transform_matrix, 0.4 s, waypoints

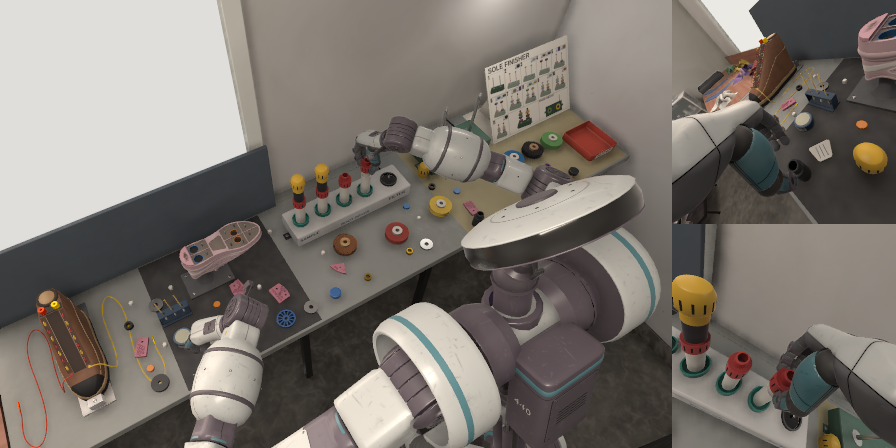R 786 -183 194, 0 0 -100, 100 0 0, 32, tips 21 31 153, 34 84 155, 8 83 154. L 506 486 94, 0 -1 -100, -44 -90 0, 50, tips 21 -23 153, 33 -93 155, 9 -93 154. Base. Camera -110 476 1403, 50 -30 -81, -51 -86 1
right matrix: 0.002 1.000 0.002 0.786 1.000 -0.002 0.004 -0.183 0.004 0.002 -1.000 0.194; gripper: 0.032; thumb: 0.021 0.031 0.153; index: 0.034 0.084 0.155; middle: 0.008 0.083 0.154
left matrix: 0.899 -0.438 0.004 0.506 -0.438 -0.899 -0.008 0.486 0.007 0.005 -1.000 0.094; gripper: 0.050; thumb: 0.021 -0.023 0.153; index: 0.033 -0.093 0.155; middle: 0.009 -0.093 0.154
base: 0.000 0.000 0.000

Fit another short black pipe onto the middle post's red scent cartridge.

right matrix: 0.001 1.000 0.002 0.786 1.000 -0.001 0.004 -0.185 0.004 0.002 -1.000 0.171; gripper: 0.017; thumb: 0.025 0.065 0.142; index: 0.031 0.066 0.150; middle: 0.008 0.068 0.149
left matrix: 0.899 -0.438 0.004 0.502 -0.438 -0.899 -0.008 0.480 0.007 0.005 -1.000 0.054; gripper: 0.042; thumb: 0.021 -0.024 0.153; index: 0.033 -0.091 0.155; middle: 0.009 -0.091 0.154
base: 0.001 0.000 0.000
